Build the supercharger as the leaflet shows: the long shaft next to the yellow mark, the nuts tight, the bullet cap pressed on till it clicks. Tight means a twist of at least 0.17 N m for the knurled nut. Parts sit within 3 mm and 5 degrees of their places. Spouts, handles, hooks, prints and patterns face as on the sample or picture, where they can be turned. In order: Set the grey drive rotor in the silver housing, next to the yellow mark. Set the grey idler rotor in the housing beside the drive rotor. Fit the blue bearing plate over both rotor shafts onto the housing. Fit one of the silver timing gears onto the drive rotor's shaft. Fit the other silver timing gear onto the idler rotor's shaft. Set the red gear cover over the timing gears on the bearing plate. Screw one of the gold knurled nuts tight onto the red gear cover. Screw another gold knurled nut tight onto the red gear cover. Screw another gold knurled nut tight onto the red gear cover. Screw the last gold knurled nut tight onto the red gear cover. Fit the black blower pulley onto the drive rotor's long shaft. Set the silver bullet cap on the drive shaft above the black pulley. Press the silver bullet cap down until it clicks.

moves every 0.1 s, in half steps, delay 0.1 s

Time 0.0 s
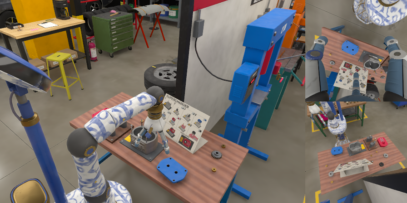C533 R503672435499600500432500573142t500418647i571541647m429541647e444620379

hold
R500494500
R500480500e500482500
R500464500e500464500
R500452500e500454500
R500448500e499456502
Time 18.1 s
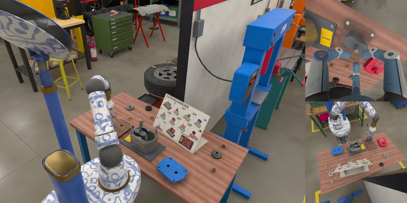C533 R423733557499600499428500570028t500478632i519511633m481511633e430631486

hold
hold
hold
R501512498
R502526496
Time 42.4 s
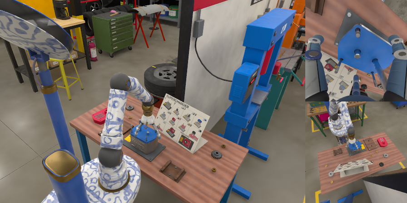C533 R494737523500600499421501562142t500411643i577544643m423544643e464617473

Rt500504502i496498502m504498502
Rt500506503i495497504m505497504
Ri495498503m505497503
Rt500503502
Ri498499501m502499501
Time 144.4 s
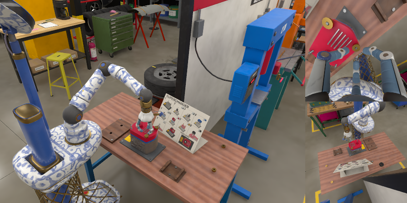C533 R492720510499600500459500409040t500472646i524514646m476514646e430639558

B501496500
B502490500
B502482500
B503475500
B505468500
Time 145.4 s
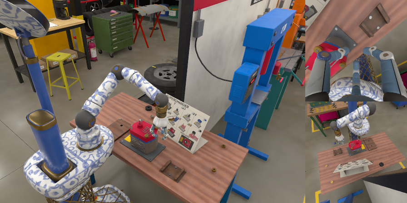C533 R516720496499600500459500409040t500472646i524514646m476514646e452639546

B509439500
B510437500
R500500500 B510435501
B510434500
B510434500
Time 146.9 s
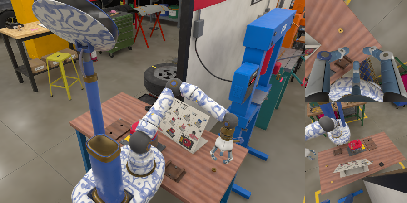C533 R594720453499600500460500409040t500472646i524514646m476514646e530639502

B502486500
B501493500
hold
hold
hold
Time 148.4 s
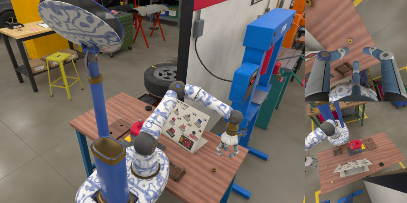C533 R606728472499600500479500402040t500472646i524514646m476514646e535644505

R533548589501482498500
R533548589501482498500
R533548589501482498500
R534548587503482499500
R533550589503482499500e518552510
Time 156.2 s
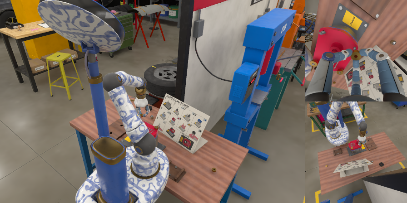C533 R481722549499600501561500579021t500481646i516509646m484509646e453622482

R503504499
R503508499497500501500
R503512499
R501512498497500501500
R501510498497500501500
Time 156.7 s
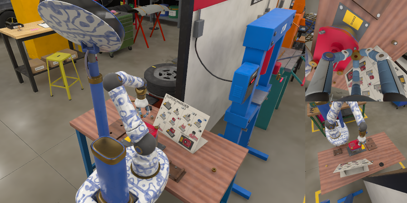C533 R482723549498600500561501579021t500481646i516509646m484509646e453622483

R501510498497500501500
R503510499497500501500
R501510498
R501510498
R501512498
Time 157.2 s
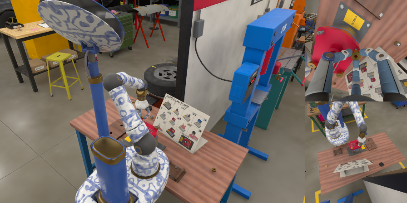C533 R482726548498600498561503579021t500481646i516509646m484509646e453624486

R500512500
R500512500
R500510500i492493496m509494496
R500506500
hold
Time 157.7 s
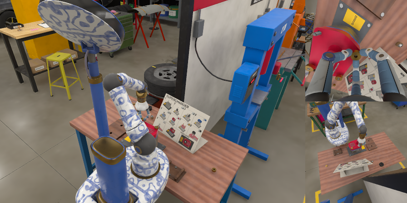C533 R482729548498600498561503579021t500481646i516509646m484509646e452625487

hold
hold
R501496498501514498500t500506497i495496497m505496497
R498494499501530498500t500501500i499499500m501499500e481510494
R488496503501536498500t500499500i500501500m499500500
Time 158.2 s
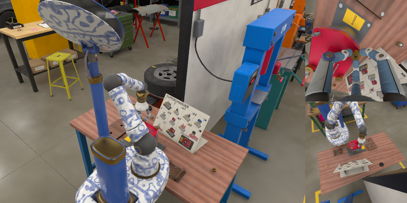C533 R482730548498600498564503577022t500481646i517508646m484509646e452625487

R475496507501536498500t500498500i501501500m499500500
R469498502501536498500t500497500i502501500m500499499
R467500496501536498500t500497500i503502500m503498498
R466502503502536501500t500493500i507504500m502498497
R468502514502534501500t500490500i510506500m500501496
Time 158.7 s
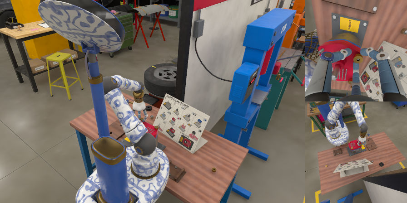C533 R477729548500600499585501552034t500478646i518510646m472515649e445628484

R474500524500520500500m500503497
R484500528t500494501m501504498
R496500529m502504499
R507500529t500499500
R517500525502500501500e506512522
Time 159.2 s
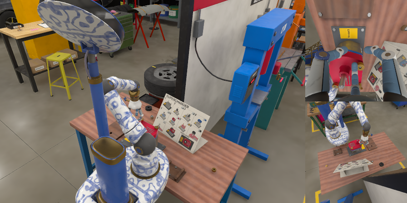C533 R471729553500600499593501538049t500467647i528516646m470512645e442632486

R527502518m500508502
R533502505m498509502
R533502495m496509503
R527502483m494506503
R517500475m494504503
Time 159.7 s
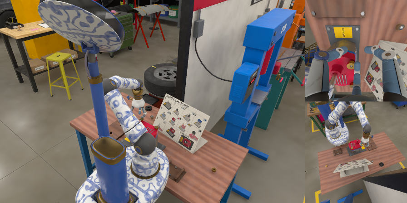C533 R477729557499600500593501538048t500467646i528516646m476519645e444633490

R506500472m497498501
R495500472m499496500
R484500476m500495499
R477500483m501496499
R472500494m502495499
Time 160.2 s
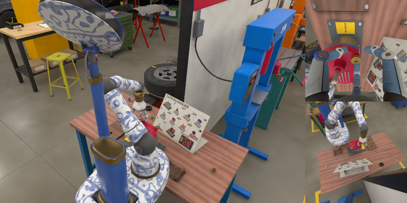C533 R478729550499600500593501538052t500467646i528516646m470521647e445630486

R472500505m503495499e483510495
R475500517m505495499
R483500525m507497499
R496500529m508498499
R505500528
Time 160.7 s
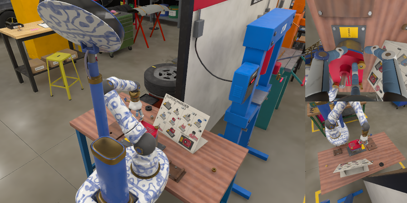C533 R472729552500600500593501538050t500467646i528516646m468513647e442632485

R517500525m504502500
R527500518m501505500
R532502507m499507501
R530502496m496509502
R527502483m493510503
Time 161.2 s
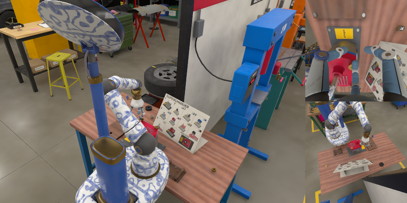C533 R475729557499600500593501538043t500467646i528516646m479510644e444634490

R520502474m491508503
R507500468m490505503
R496500470m493503501e492492479
R484500476m495500501
R477500483m500496499
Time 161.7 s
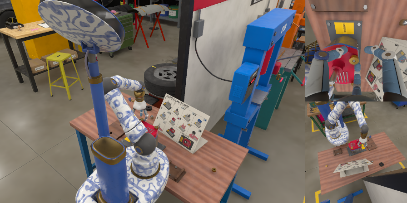C533 R479730551499600500593501538052t500467646i528516646m470522647e445631487

R474500495m502495499
R473500506m503494499
R475500517m505494499
R481500524m507495498
R494500528m508498498
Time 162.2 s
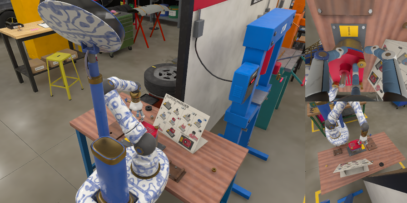C533 R472730550499600500593501538053t500467646i528516646m466516647e442631485

R507500529m507500499
R519500526m505502500
R527500518m502504501
R532502507m499506501
R532502496m497509502e507500509
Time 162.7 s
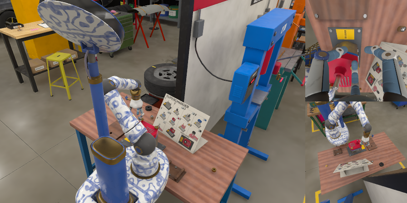C533 R474729557499600499593501537044t500467646i528516646m477509644e443633489

R527502483m494509503
R519502476m491508503
R508502471m490505503
R498500471m492503502
R495500481
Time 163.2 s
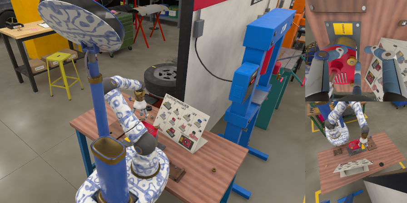C533 R479730553499600500593501538050t500467646i528516646m473521647e445632489

Rm499496499
R500500500m502495499
hold
R498498499m502497499
R489500495
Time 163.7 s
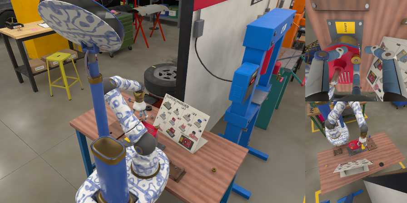C533 R479730550499600500593501538051t500467646i528516646m470519647e444630487

R478502490m503497499
R469500495m504497499
R469500506m505496499
R475500517
R483500525m507498499
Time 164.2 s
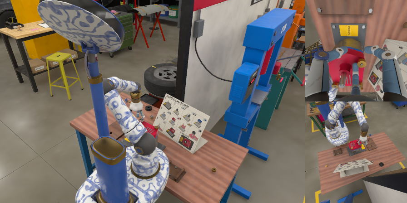C533 R473730550499600500593501538051t500467646i528516646m468516647e442630484

R496500529
R507500529m506501499
R519500526m503503500e506514522
R527500518m501506500
R531502505m498508501
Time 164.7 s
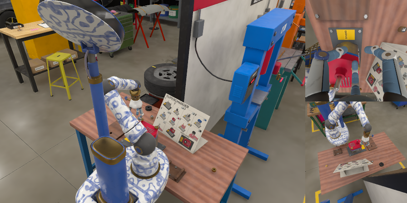C533 R473730557499600499593501538044t500467646i528516646m477510644e442634489

R531502494m496508502
R527500483m493507503
R519500476m491505503
R506500470m491504502
R495500472
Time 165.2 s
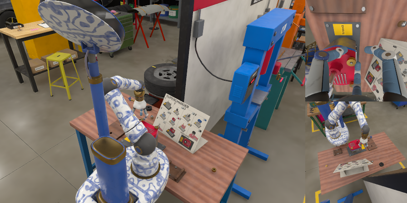C533 R479730554499600500593501538049t500467646i528516646m475521647e445632490

R484500476m495500501
R477500483m497498500
R472500494m499496500
R472500505m501494499e485510495
R476500516m503495499e487516505
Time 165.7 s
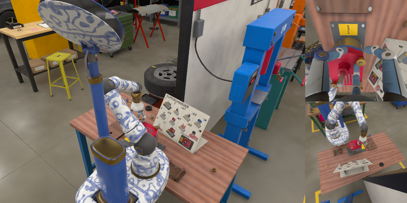C533 R474730549499600500593501538054t500467646i528516646m466520648e443630485

R483500525m506495499
R495500531m508497499
R507498529m508498499
R517500525m507500499
R527500518m504503500
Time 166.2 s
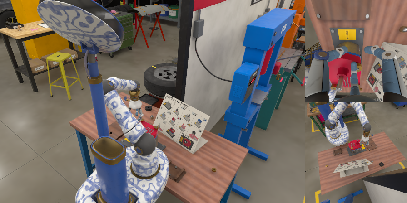C533 R472730555499600499593501537048t500467646i528516646m471509646e442634488

R532502507m501506501
R533502495m497509502
R528502481m495511503
R520502474m491511503
R509502469m488509504
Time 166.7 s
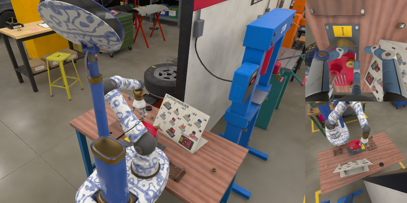C533 R478730556499600500593501538043t500467646i528516646m482515644e445633490

R502502466498498499500m485509504e495490482
R509502469500486500500m490504502e502488486
R520502474500468500500t500502500i499500500m495497500e515482491
R520502485500436500500t500504499i495497499m506490498e529476498
R507500494498416499500t500501500i499500500m501493499e533474499
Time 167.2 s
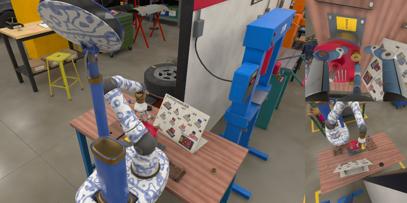C533 R482731548499600500585501553053t500468646i528516646m468523647e446629487

R500498500500438500500m504495499e522484499
R500498500500476500500t500505499i494497498m506496498
R500500500t500512497i486492495m514492495
Rt500502501i499499501m503498501
Rt500503502i498499503m504498502
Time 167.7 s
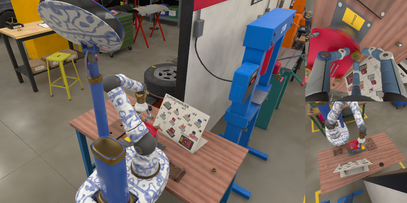C533 R482731548499600500561501579030t500477645i518511643m479512644e451626486

Rt500506502i497498503m505497503
Rt500511500i492495501m509495501
Rt500503499i497498499m503498499
Rt500508496i490494494m510494494
Rt500516491i480489487m520488487
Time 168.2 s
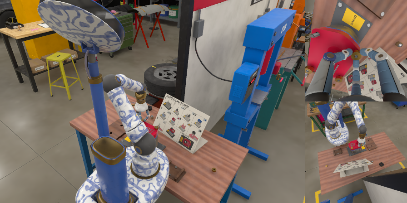C533 R482730548499600500561501579024t500480647i517510647m483510647e450626486

Rt500521489i475486483m525485483
Rm524486484
Ri477487485
hold
Rt500516492i480489488m522488487
Rt500513494i484492491m517490490
R503498499500504500500
R503498499500524500500
R501498498500548500500t500514493i483491490m518489489
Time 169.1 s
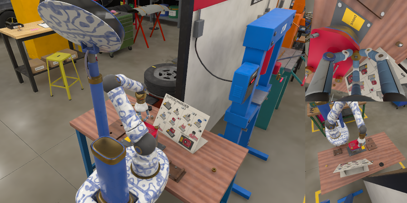C533 R482731548499600499562501578020t500482646i515508645m484509646e450626487

R501498498500560500500t500516491i479491488m520487487
R500498500500562500500t500515492i480493489m517487489
R500498500500562500500t500512494i481495491m514487491e475520502
R500498500500560500500t500514493i478495489m516485489
R501498498500552500500t500516492i475494487m518482487
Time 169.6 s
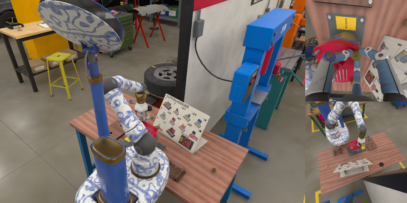C533 R482731548499600499592501539020t500483645i517506645m486512645e446630487

R501498498500542500500t500518490i473494484m520480484
R501498498500538500500
R501500498500536500500i472496484
R501500498500526500500m518478485
R501498498500518500500i471498485m517477485
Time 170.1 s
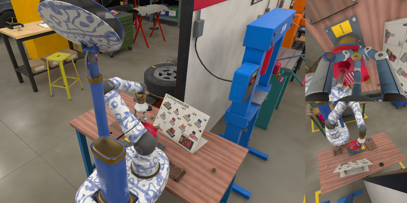C533 R482731548499600500600501500019t500483645i517504645m487513645e442633487

R501498498500514500500e491510500
R501498498500514500500i470499485m517475484
R501498498500512500500
R501498498500512500500
R501498498500512500500i470501485m516474484
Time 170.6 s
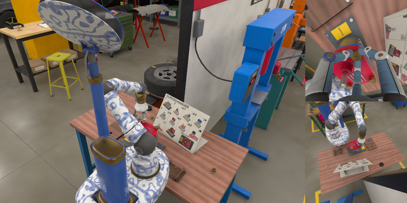C533 R482731548499600500599501488019t500483645i517504645m487513645e441635487

R501498498500512500500
R501498498500512500500t501517491i469502485m515473484
R501498498500512500500
R501500498500498500500
Rt501518491i469503485m515472484
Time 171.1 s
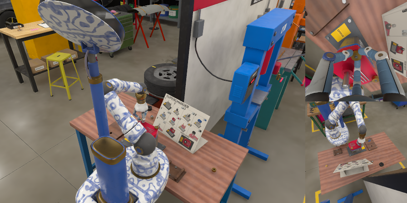C533 R482731548499600500598501478019t500483645i517505645m486513645e440635487

hold
hold
Rt501518490i469504484m516472483
Rt501513493i478498489m515482488
R499498497t500504499i494500498m504494498
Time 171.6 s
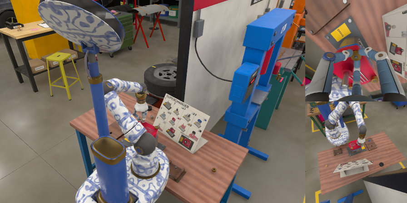C533 R482731549499600500598501482019t500483645i516506645m485511646e440635487

R499496497500498500500t500499500i501500500m500501500
R501496498500486500500t500499500i501501500m499500500
R500496500500478500500t500498500i501502500m498500500
R500498500500484500500t500498500m497500500
Rt500494500i504505500m494502500
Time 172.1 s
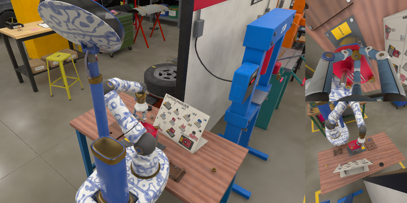C533 R482730548499600500600501492025t500481646i519506646m483513646e441634487

Rt500493500i505506500m494501500
hold
Ri502504501
R500494500t500499501
R501480498500498500500m499500501
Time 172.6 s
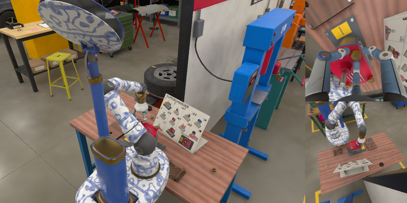C533 R482730548499600500600501493038t500473646i524513646m477514646e441633487

R505464498500496500500t500499500i501501500m499500500
R516450494500492500500t500499500m499500500
R532446488500486500500e518472484
R557456475500484500500e529472489
R579472464498484499500e539470495
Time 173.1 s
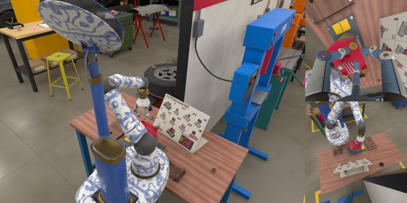C533 R486719547499600500600501501040t500472647i524514646m476514646e444628484

R593488456498484499500e549470504
R598502451498484499500e551472509
R598514449500484500500e553478514
R597520446500484500500e556482518
R596524446498484499500e558486521
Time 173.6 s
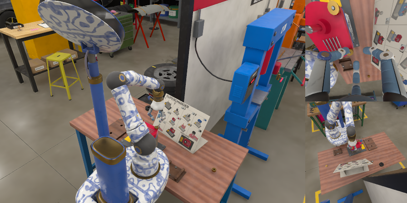C533 R511719535498600500599502515040t500472647i525514646m476514646e457621485

R594526445499484497500e560490524
R592530444499484497500e563494525
R593532442498484499500e569498528
R591536441498484499500e572502529
R589538441501484498500e573506527
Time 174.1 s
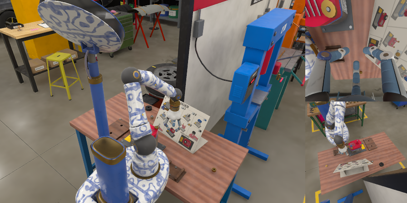C533 R536727520498600499596502530040t500472647i525514646m476514646e474618491

R587538440501484498500
R587538440499484497500
R585540439498484499500
R584542438500484500500e589524521
R582542436501484498500e589528517
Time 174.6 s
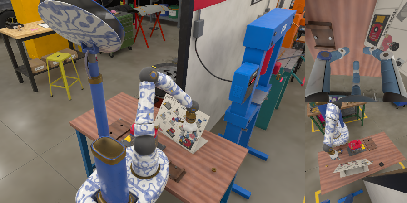C533 R559738505498600499590502543040t500472647i525514646m476514646e496621498

R582544436501484498500
R579544434498484499500
R579546434498484499500
R577548433501484498500
R574548434501484498500e590542483
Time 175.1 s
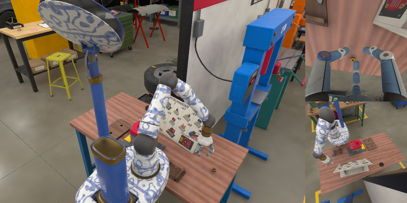C533 R581750488498600499583502556040t500472647i525514646m476514646e521630500

R567546435501484498500e580544482
R557544444501484498500
R539534460499484497500
R523522477498484499500
R508510492
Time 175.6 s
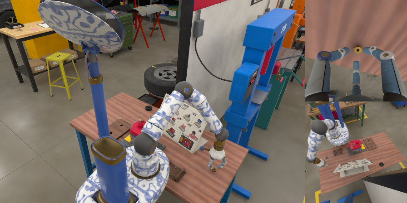C533 R595761475499600499574501568040t500472647i525514646m476514646e541640495

hold
hold
hold
R501510503503500499500
R502520505
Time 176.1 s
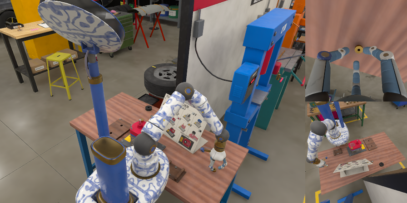C533 R596762474499600499572501570040t500472647i525514646m476514646e543641495

R503530508
R504534506
R503530503
R502520501
R498510499
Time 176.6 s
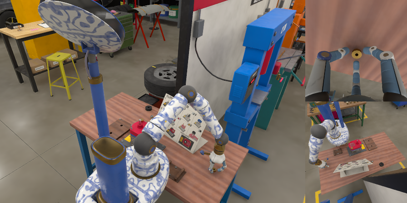C533 R597770476499600500572500569040t500472647i525514646m476514646e547645495

R498504499
R500500500
Rt500503500i498499500m502498500
Rt500508500i493496500m506496500
Rt500512500i490494500m510494500
Rt500511500i490494500m510494500
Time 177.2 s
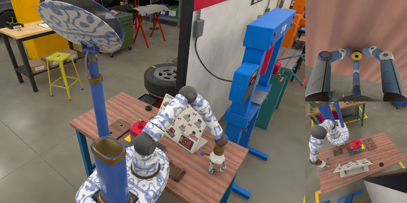C533 R597771476499600500572500570036t500475647i523513647m478513646e547646495

Rt500502499i497498499m502498499
Rt500504497i493496496m506496496
Rt500508495i489494493m510494493
Rt500510496i488493494m512494494
Rm511495495
